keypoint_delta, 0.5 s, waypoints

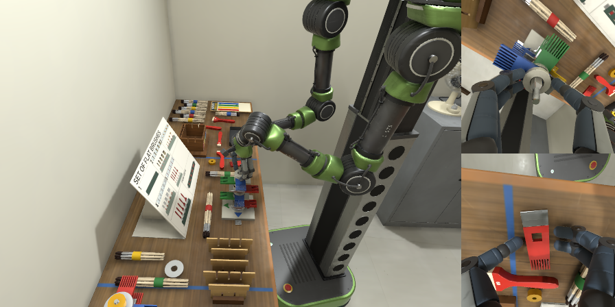R 101 803 1033, 0 100 0, 18 0 -98, 44, tips 0 -31 130, 12 30 131, -12 30 131. L 59 616 740, 0 100 0, -48 0 88, 42, tips 0 30 145, 12 -29 147, -12 -30 147. Base. Camera 808, 2 59 81, 100 -4 0

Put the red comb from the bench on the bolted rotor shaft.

R500500500503500483498500518t500510498i500491498m500491499 L500500500494500510506500490t500506500i500494500m500495500 B499500500
